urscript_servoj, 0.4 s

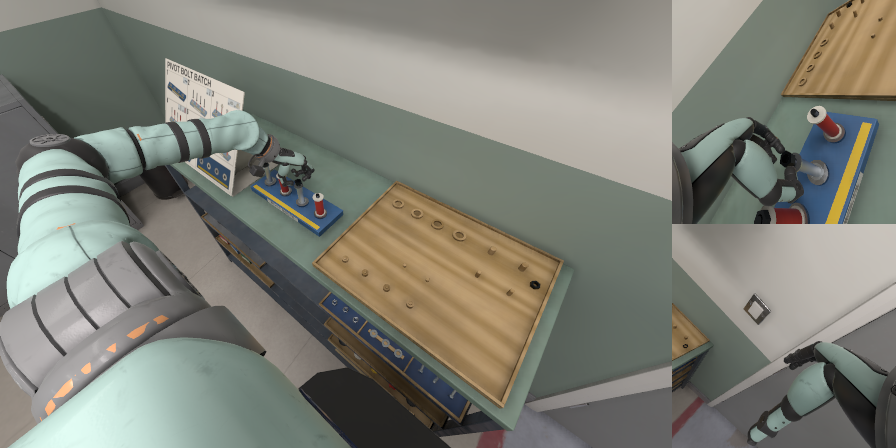R joints 104 99 -51 105 140 -117 75, 404 -350 508, 0 0 -100, 100 0 0, 81, tips 13 -10 103, 18 89 104, 3 90 105. L joints 5 88 -17 92 117 -47 -18, 429 501 95, -2 1 -100, -91 41 2, 12, tips 14 -22 90, 14 -57 92, 6 -36 62. Torso joints 280. Base. Head 40 47. Camera 96 53 583, 46 44 -77, 64 -76 -6
servoj([1.8087, 1.7288, -0.8972, 1.8403, 2.4354, -2.0381, 1.3005]) # right
rq_move(0) # right
set_thumb([0.013, -0.010, 0.103]) # right
set_index([0.018, 0.089, 0.104]) # right
set_middle([0.003, 0.090, 0.105]) # right
servoj([0.0877, 1.5391, -0.2930, 1.6063, 2.0496, -0.8137, -0.3130]) # left
rq_move(216) # left
set_thumb([0.014, -0.022, 0.090]) # left
set_index([0.014, -0.057, 0.092]) # left
set_middle([0.006, -0.036, 0.062]) # left
set_torso([0.280])
set_base([0.000, 0.000, 0.0000])
set_head([0.7016, 0.8192])

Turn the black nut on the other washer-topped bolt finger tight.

servoj([1.8142, 1.7276, -0.8964, 1.8391, 2.4392, -2.0451, 1.3049]) # right
servoj([0.0712, 1.6368, -0.3705, 1.8619, 1.2064, -0.7985, 1.0981]) # left
rq_move(217) # left
set_torso([0.279])
set_base([0.000, 0.000, 0.0003])
